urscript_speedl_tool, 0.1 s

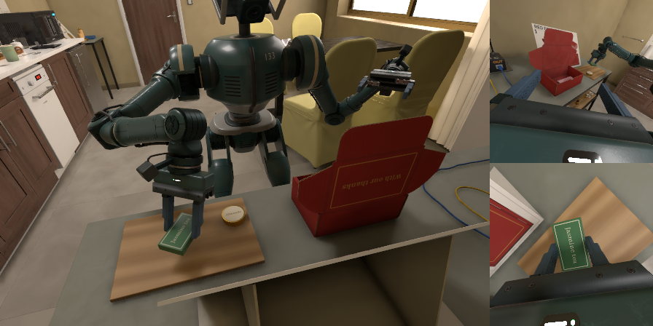R -145 386 338, -13 91 -39, -95 1 32, 53. L 389 249 709, -58 7 -81, -82 1 58, 110. Base. Camera 1241, -3 56 83, 100 4 0

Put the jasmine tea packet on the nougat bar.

speedl(in_tool([-0.050, -0.088, -0.062, 0.28, 0.00, -0.62]), a=5) # right
rq_move(155) # right
speedl(in_tool([0.000, 0.000, 0.000, 0.00, 0.00, 0.00]), a=5) # left
rq_move(0) # left
set_base([0.000, 0.000, 0.00])
